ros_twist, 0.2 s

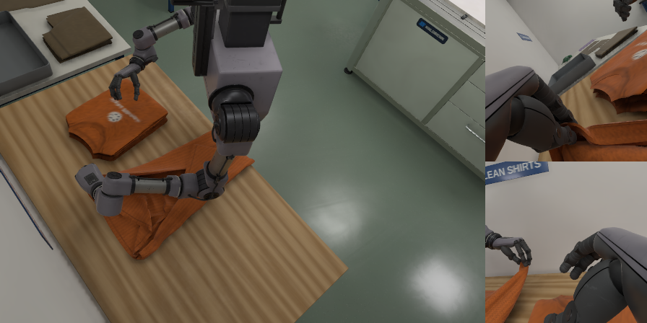R 330 -242 177, 3 83 -56, 87 25 43, 55, tips 15 12 124, 24 81 126, 5 82 125, -14 82 122, -36 83 110. L 473 77 128, 21 -42 -88, -40 78 -47, 0, tips 12 -40 125, 21 -51 126, 5 -55 128, -11 -47 122, -28 -48 110. Base. Camera 281 804 1362, -24 -49 -84, -96 21 16

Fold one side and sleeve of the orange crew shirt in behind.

right_twist: {linear: {x: 0.000, y: 0.000, z: 0.000}, angular: {x: 0.00, y: 0.00, z: 0.00}}
right_gripper: {position: 0.055}
right_thumb: {thumb_x: 0.000, thumb_y: 0.000, thumb_z: 0.000}
right_index: {index_x: 0.000, index_y: 0.000, index_z: 0.000}
right_middle: {middle_x: 0.000, middle_y: 0.000, middle_z: 0.000}
right_ring: {ring_x: 0.000, ring_y: 0.000, ring_z: 0.000}
right_little: {little_x: 0.000, little_y: 0.000, little_z: 0.000}
left_twist: {linear: {x: 0.012, y: -0.030, z: -0.035}, angular: {x: 0.00, y: 0.00, z: -0.13}}
left_gripper: {position: 0.000}
left_thumb: {thumb_x: 0.000, thumb_y: 0.000, thumb_z: 0.000}
left_index: {index_x: 0.000, index_y: 0.000, index_z: 0.000}
left_middle: {middle_x: 0.000, middle_y: 0.000, middle_z: 0.000}
left_ring: {ring_x: 0.000, ring_y: 0.000, ring_z: 0.000}
left_little: {little_x: 0.000, little_y: 0.000, little_z: 0.000}
cmd_vel: {linear: {x: 0.000, y: 0.000}, angular: {z: 0.00}}
